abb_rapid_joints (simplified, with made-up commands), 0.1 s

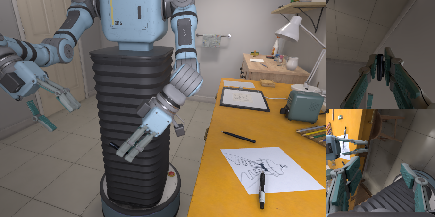R joints 51 -3 56 43 -100 1, 522 -29 917, 0 69 -72, 20 -71 -68, 75. L joints 35 9 68 -136 91 107, 514 141 835, 20 -59 -78, 96 28 4, 13. Torso joints 339. Camera 903 308 1130, -90 -17 -39, -20 98 2
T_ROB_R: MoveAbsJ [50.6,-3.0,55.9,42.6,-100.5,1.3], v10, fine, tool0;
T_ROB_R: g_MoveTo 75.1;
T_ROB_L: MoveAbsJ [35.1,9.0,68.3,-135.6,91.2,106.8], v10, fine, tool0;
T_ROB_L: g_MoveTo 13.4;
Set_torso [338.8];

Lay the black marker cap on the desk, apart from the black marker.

T_ROB_R: MoveAbsJ [49.6,-0.2,58.8,45.2,-103.4,1.6], v150, fine, tool0;
T_ROB_L: MoveAbsJ [34.9,13.5,70.7,-138.5,95.9,114.0], v300, fine, tool0;
T_ROB_L: g_MoveTo 0.0;
